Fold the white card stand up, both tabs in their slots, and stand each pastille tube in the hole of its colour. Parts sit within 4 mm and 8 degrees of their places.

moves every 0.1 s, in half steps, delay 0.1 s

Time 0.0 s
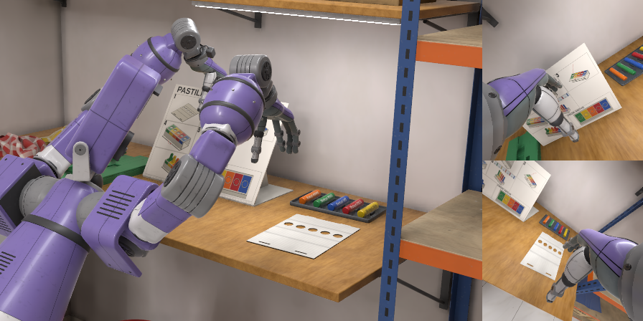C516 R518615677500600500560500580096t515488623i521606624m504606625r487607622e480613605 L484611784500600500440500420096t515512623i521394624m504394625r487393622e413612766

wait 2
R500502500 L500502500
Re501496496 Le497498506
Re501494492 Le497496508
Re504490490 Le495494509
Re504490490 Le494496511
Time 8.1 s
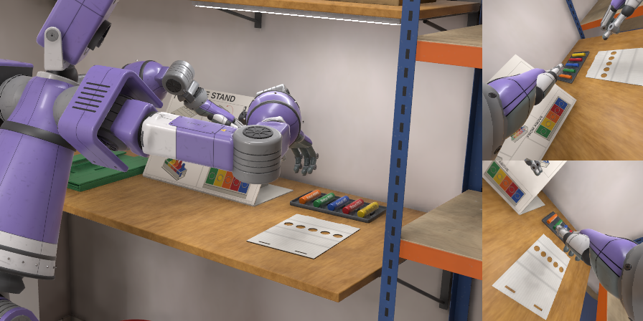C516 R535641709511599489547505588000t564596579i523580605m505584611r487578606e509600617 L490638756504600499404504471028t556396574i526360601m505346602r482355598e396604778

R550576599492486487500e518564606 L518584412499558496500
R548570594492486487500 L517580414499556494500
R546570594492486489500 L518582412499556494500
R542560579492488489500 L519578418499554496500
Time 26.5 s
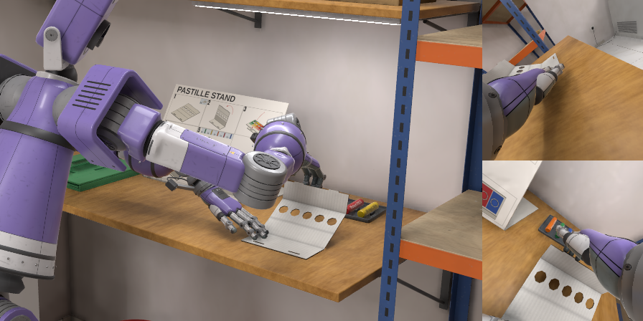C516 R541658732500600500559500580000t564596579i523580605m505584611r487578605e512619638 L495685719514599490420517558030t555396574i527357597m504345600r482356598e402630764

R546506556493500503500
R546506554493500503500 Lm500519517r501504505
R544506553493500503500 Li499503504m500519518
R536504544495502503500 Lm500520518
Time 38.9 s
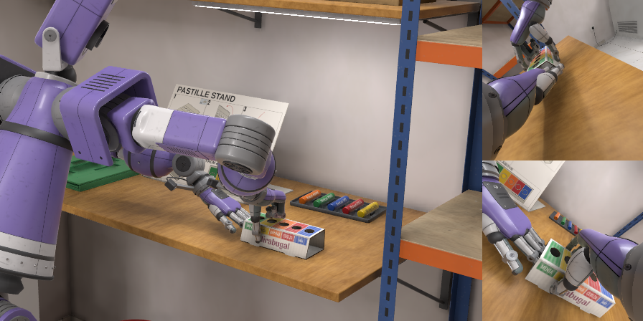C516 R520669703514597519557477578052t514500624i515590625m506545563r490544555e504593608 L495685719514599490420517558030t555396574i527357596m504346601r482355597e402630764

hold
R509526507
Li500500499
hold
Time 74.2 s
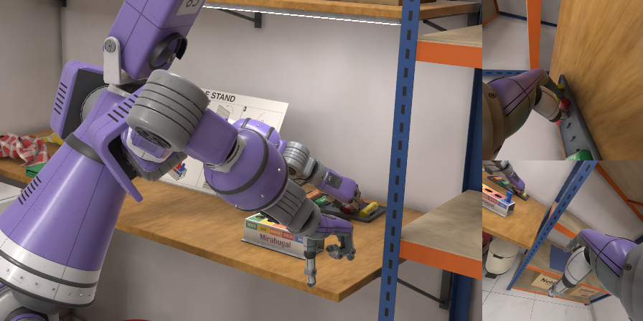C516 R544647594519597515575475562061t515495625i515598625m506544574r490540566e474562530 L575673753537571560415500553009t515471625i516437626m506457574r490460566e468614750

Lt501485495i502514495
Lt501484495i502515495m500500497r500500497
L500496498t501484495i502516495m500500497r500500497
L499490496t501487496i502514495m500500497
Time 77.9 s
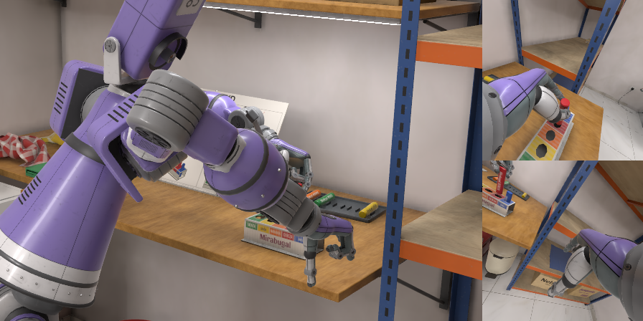C516 R544647594519597515575475562061t515495625i515598625m506544574r490540566e474562530 L535641693509571430401500488008t515470624i516439625m507455564r490457557e443608763

L502516498506500501500
L500520500504500501500
L500524500
L500532500
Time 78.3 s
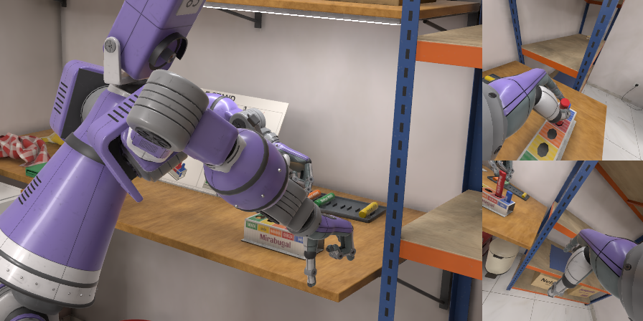C516 R544647594519597516575475562061t515495625i515598625m506544574r490540566e474562530 L536644692508574433401499488008t515470624i516439625m507455564r490457557e444608762

L500540498
L500544500
L500546500
L500536502e500508498
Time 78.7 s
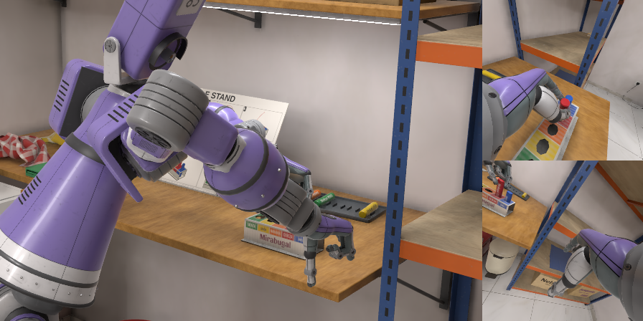C516 R544647594519597516575475562061t515495625i515598625m506544574r490540566e474562530 L536652692507574433401499488008t515470624i516439625m507455564r490457557e444612762

L500520500
hold
L500502500
hold
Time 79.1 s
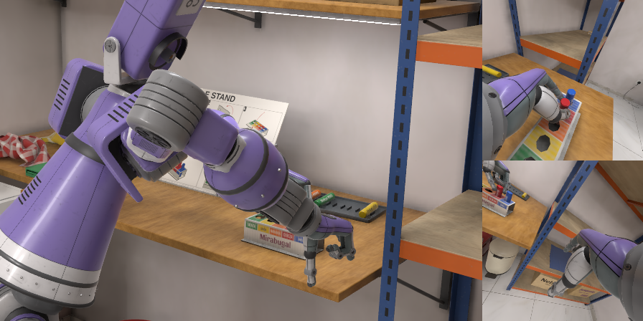C516 R544647594519597515575475562061t515495625i515598625m506544574r490540566e474562530 L536657692508574433401499488008t515470624i516439625m507455564r490457557e444613761

hold
L500502500t500496499i500503499
Lt499500500i500501500
Lt500501500i500499500
Lt500502500i500498500
Lt500502500i500498500
Lt500503500i500497500
Lt500502500i500496500m500500502r500501502
Lm500501505r500501505
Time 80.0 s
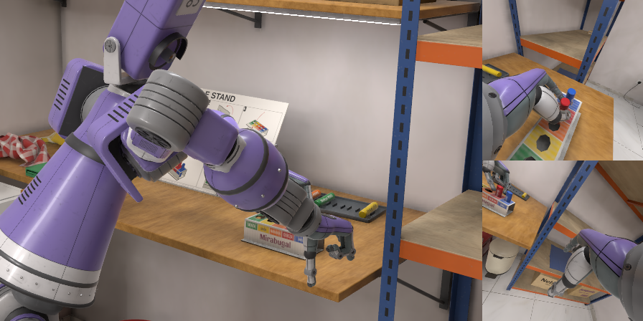C516 R544647594519597516575475562061t515495625i515598625m506544574r490540566e474562530 L536657692507574433401499488013t515473624i515436625m507455564r490457557e444613761

Lm499500506r500501505
Lm499500506r500501505
Lm500500502r500501504
Lm500500502r500501503
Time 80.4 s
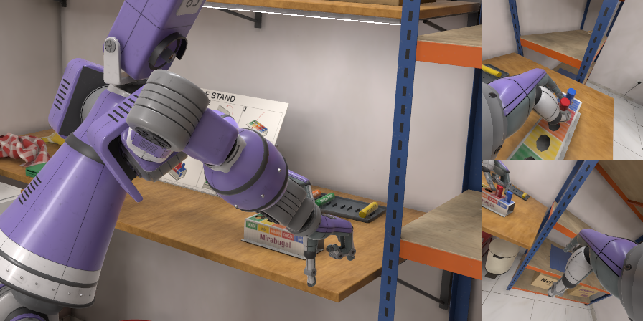C516 R544647594519597516575475562061t515495625i515598625m506544574r490540566e474562530 L536657692508574433401499488015t515474624i516432626m506456570r490459562e444613761

L500494500m500500502
L500486500
L502472502502500500500m500500502r500500501
L501458506504500499500m500500502
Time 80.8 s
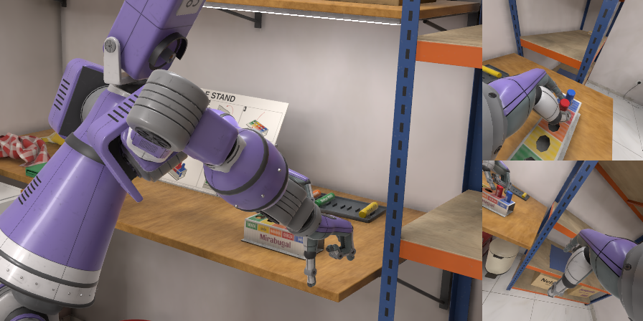C516 R544647594519597516575475562061t515495625i515598625m506544574r490540566e474562530 L536656692508574433401499488015t515474624i516432626m506456572r490460565e444613761

L502448516512504498500
L505450533523510493500
L508458554536514491500
L509476570548518489500
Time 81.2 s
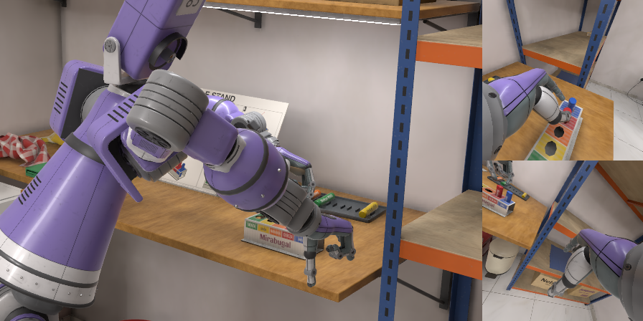C516 R544647594519597516575475562061t515495625i515598625m506544574r490540566e474562530 L536646696507579440400503491015t515474624i516432626m506456574r490460566e444607763

L512486581557522487500
L513490587561524485500e497466504
L513492589563524485500
L511492589563524483500
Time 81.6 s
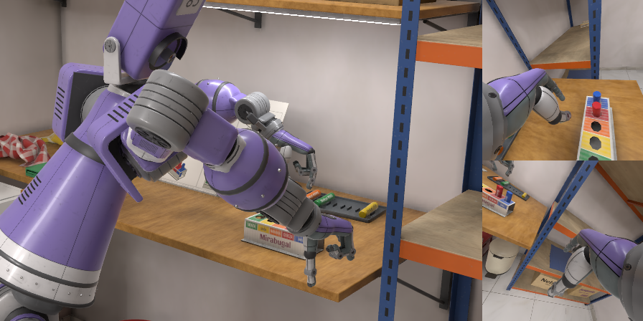C516 R544647594519597516575475562061t515495625i515598625m506544574r490540566e474562530 L539643713509595472401512508015t515474624i516432626m506456574r490460566e443601764

L511500587563524485500
L511506589561522485500
L510520593559522485500
L510538595553520486500
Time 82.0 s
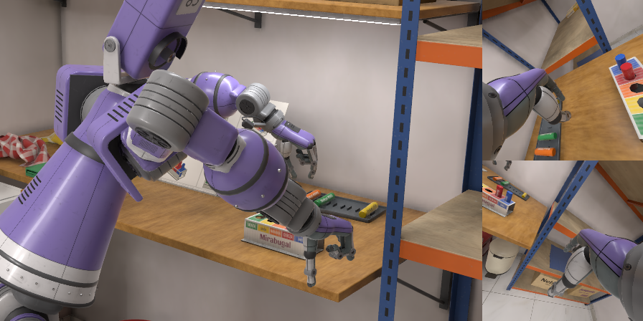C516 R544647594519597516575475562061t515495625i515598625m506544574r490540566e474562530 L541643733518597513406513531015t515474624i516432626m506456574r490460566e441598764

L511556597550518488500e483510503
L511570599546516489500e486520502
L512572595542516488500e494526499
L509570586538514492500
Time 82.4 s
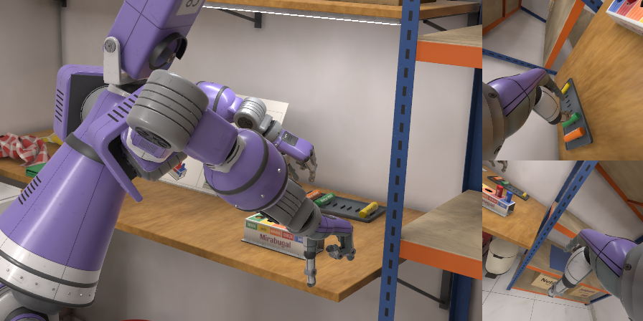C516 R544647594519597515575475562061t515495625i515598625m506544574r490540566e474562530 L544653754530585543412507547015t515474624i516432626m506456574r490460566e438600765

L508556568530512492500
L505538543519508495500
L502520525511504496500
hold
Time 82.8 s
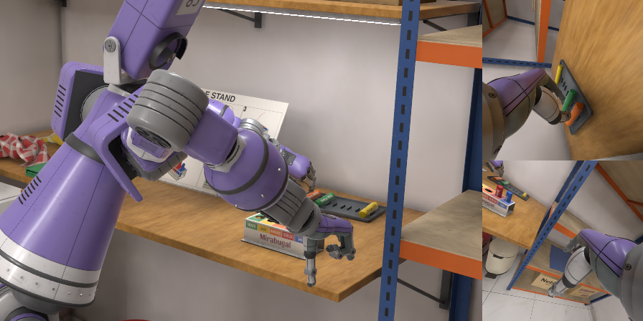C516 R544647594519597515575475562061t515495625i515598625m506544574r490540566e474562530 L546664769539572557417501555015t515474624i516432626m506456574r490460566e438605764

hold
hold
hold
hold
L502508502
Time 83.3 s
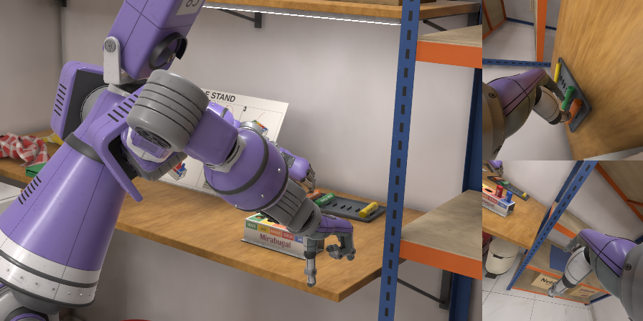C516 R544647594519597515575475562061t515495625i515598625m506544574r490540566e474562530 L546665771540571558417500556015t515474624i516432626m506456574r490460566e438606764

L503516505
L505526505
L505530507
L503532505
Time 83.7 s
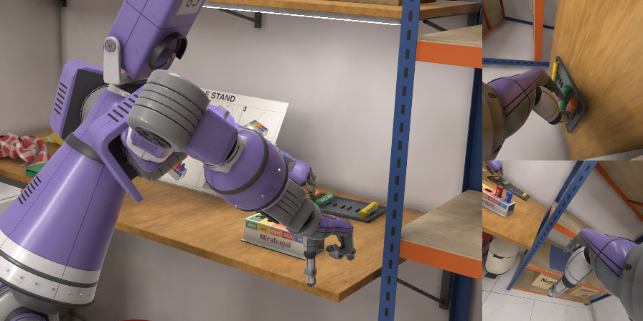C516 R544647594519597516575475562061t515495625i515598625m506544574r490540566e474562530 L547669771540571558417500556015t515474624i516432626m506456574r490460566e439607764

L503524505
L502514502
hold
hold
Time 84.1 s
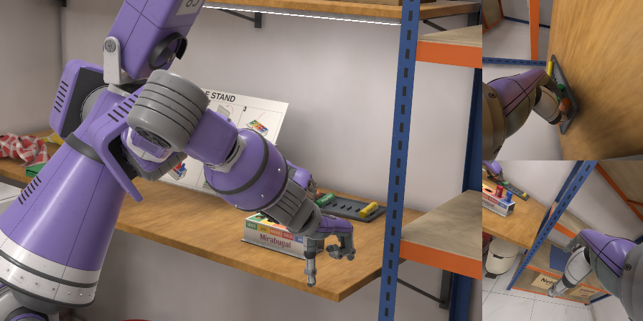C516 R544647594519597516575475562061t515495625i515598625m506544574r490540566e474562530 L547673772540571558417501556015t515474624i516432626m506456574r490460566e440610763

hold
Lt501496501i500505500
hold
Lt500496500i500505500
hold
Lt501491498i501508498m500500499r500500499
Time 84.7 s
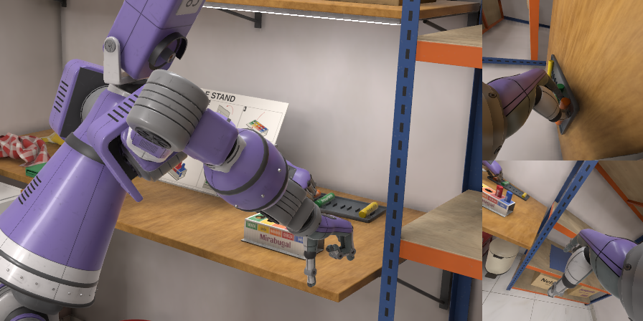C516 R544647594519597515575475562061t515495625i515598625m506544574r490540566e474562530 L547673772540571558417500556009t515471625i516436626m506456574r490460566e440610763

Lt501485496i502514495m500500497r500500497
Lt502482495i503517494
Lt501484494i502516494m500500497r500500497
Lt502483495m500500497r500500497
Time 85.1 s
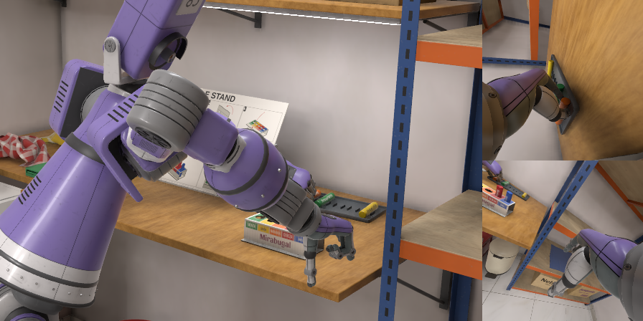C516 R544647594519597515575475562061t515495625i515598625m506544574r490540566e474562530 L547673772540571558417500556007t515469625i516439625m506456572r490460564e440610763

Lt502484495i502515495m500500497r500500497
L498496498i503516495m500500497r500500497
L499490496
L495478491i502515495m500500497r500499497
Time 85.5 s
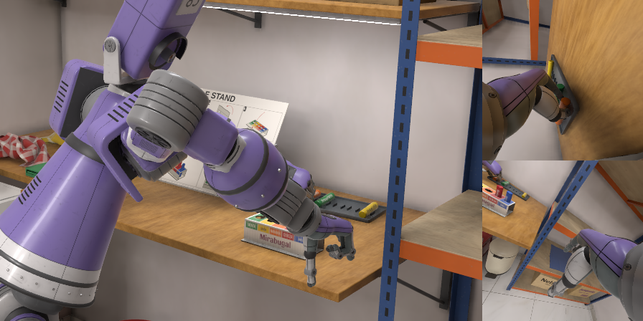C516 R544647594519597515575475562061t515495625i515598625m506544574r490540566e474562530 L547673772540571558417500556007t515469624i516438625m506456568r490460560e440610763

L492462485496498501500t501485495m500500497
L488446470487496504500t501486496i501514496m500500497r500499498
L487430455475492506500i502513496m500499497r500499498
L485420443462486510500t501487496
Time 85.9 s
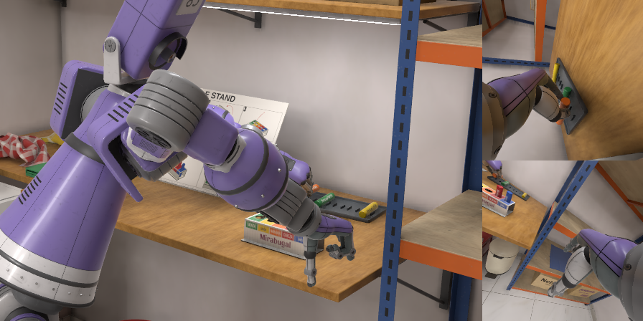C516 R544647594519597515575475562061t515495625i515598625m506544574r490540566e474562530 L545666769538573556416502555007t515469624i515438625m507456565r490458557e438606764

L484416433450482512500t501488497i502512496r500499499
L483416425443480515500t501489497i501511496e497458504
L484422421439478515500i501510497e500464502
L484432419437478517500t501489497
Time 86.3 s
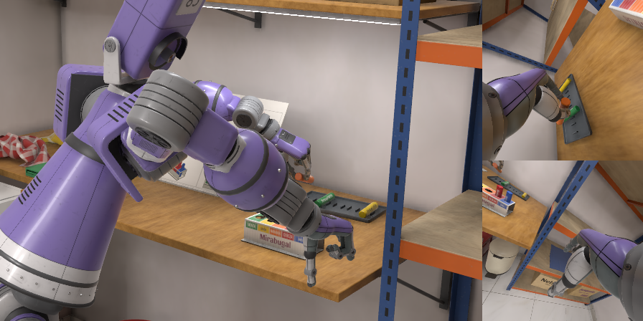C516 R544647594519597516575475562061t515495625i515598625m506544574r490540566e474562530 L542650755526590533410511542008t515469624i515439625m507455563r490457556e436598765

L484450421435478516500t501488497i502511497
L484470423437478517500
L484484423437478517500
L482492422437478515500
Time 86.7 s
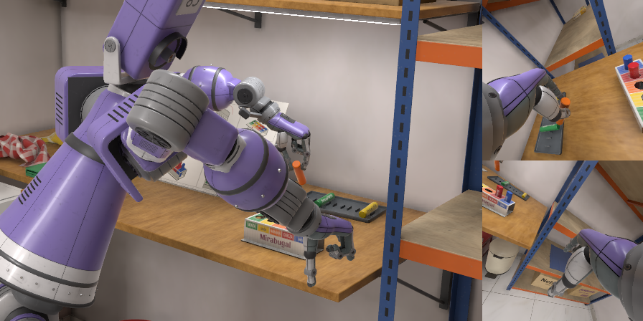C516 R544647594519597516575475562061t515495625i515598625m506544574r490540566e474562530 L538639737514599494403515521007t515469624i516438626m507455562r490457556e436595766

L482496422439478515500t501490497i501510497
L481498424441478515500t501491498
L481502424441480513500i501509497e490514500
L481504426450482510500e490512500
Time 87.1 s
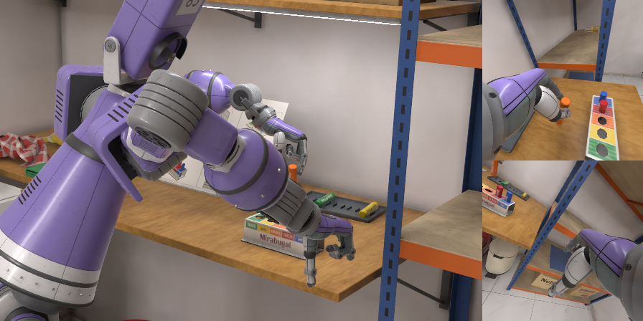C516 R544647594519597516575475562061t515495625i515598625m506544574r490540566e474562530 L534638719508588454400509500008t515469624i515438626m507455562r490457556e435598766

L482508432462486508500e496510499
L483514437475492506500
L486516449487496504500
L490512462
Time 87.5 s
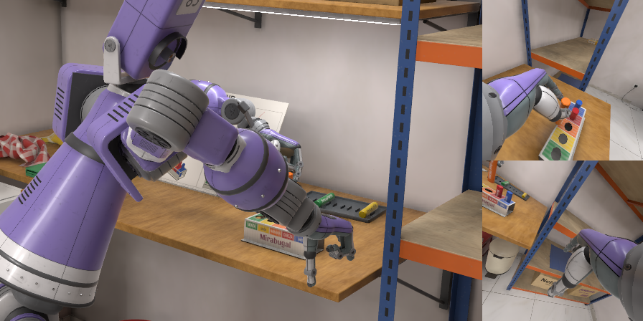C516 R544647594519597515575475562061t515495625i515598625m506544574r490540566e475562530 L530639704509572431401501488008t515469625i515438625m507455562r490457556e434600766

L494508475498500500500t501489497i502510497
L498506488
L499504496
hold
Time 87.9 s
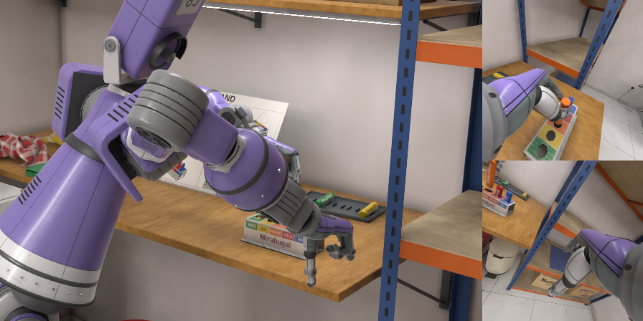C516 R544647594519597515575475562061t515495625i515598625m506544574r490540566e475562530 L529641698509571430401500488008t515469625i516438625m507455562r490457556e435601765

hold
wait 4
L500504500
L500508500
L500512500
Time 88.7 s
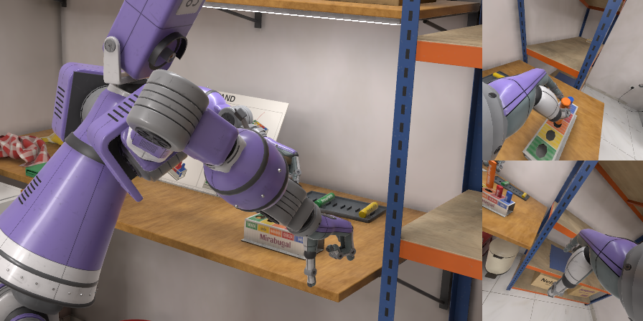C516 R544647594519597515575475562061t515495625i515598625m506544574r490540566e474562530 L529641698509571430401500488008t515469625i516438625m507455562r490457556e435602765

L500516500
L500520500
L500522500
L500530500500500502500
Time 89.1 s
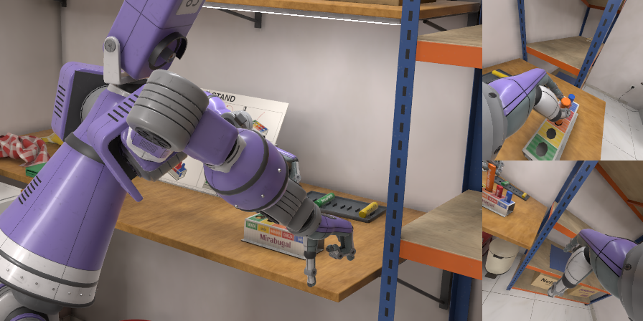C516 R544647594519597516575475562061t515495625i515598625m506544574r490540566e474562530 L529645698509571430401500488008t515469625i516438625m507455562r490457556e435603765

L500540500
L500548500
L500546500e507512497
L500534500
